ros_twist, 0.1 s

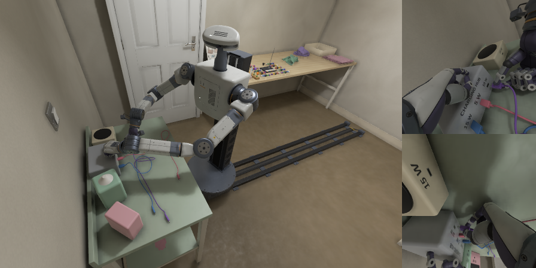R 606 -190 801, 89 44 -14, -19 7 -98, 0, tips 15 38 124, 16 56 125, 7 45 63, -10 43 56, -22 42 51. L 673 -146 838, 14 -29 -95, -41 85 -32, 0, tips 33 -78 95, 29 -114 119, 5 -40 63, -10 -37 59, -22 -37 54. Base. Camera 836 627 1598, -55 -51 -66, -71 70 5

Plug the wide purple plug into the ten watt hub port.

right_twist: {linear: {x: 0.018, y: -0.006, z: -0.007}, angular: {x: 0.00, y: 0.00, z: 0.00}}
right_gripper: {position: 0.000}
right_thumb: {thumb_x: 0.000, thumb_y: 0.000, thumb_z: 0.000}
right_index: {index_x: 0.000, index_y: 0.000, index_z: 0.000}
right_middle: {middle_x: 0.000, middle_y: 0.000, middle_z: 0.000}
right_ring: {ring_x: 0.000, ring_y: 0.000, ring_z: 0.000}
right_little: {little_x: 0.000, little_y: 0.000, little_z: 0.000}
left_twist: {linear: {x: 0.002, y: 0.005, z: -0.020}, angular: {x: 0.00, y: 0.00, z: 0.00}}
left_gripper: {position: 0.000}
left_thumb: {thumb_x: 0.000, thumb_y: 0.000, thumb_z: 0.000}
left_index: {index_x: 0.000, index_y: 0.000, index_z: 0.000}
left_middle: {middle_x: 0.000, middle_y: 0.000, middle_z: 0.000}
left_ring: {ring_x: 0.000, ring_y: 0.000, ring_z: 0.000}
left_little: {little_x: 0.000, little_y: 0.000, little_z: 0.000}
cmd_vel: {linear: {x: 0.000, y: 0.000}, angular: {z: 0.00}}
